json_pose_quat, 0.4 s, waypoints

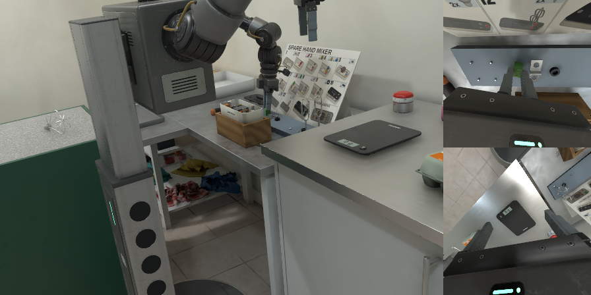R 380 -259 400, 0 0 -100, 46 89 0, 110. L 550 241 58, -13 4 -99, -24 -97 0, 17. Base. Camera -366 -1213 568, 40 84 -36, 88 -47 -12
{"right": {"position": [0.380, -0.259, 0.400], "rotation": [0.002, 0.235, 0.972, -0.001], "gripper": 0.110}, "left": {"position": [0.550, 0.241, 0.058], "rotation": [0.011, -0.990, 0.122, 0.067], "gripper": 0.017}, "base": [0.000, 0.000, 0.000]}

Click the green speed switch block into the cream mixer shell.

{"right": {"position": [0.380, -0.260, 0.399]}, "left": {"position": [0.550, 0.241, 0.066], "rotation": [0.009, -0.990, 0.122, 0.068], "gripper": 0.000}}
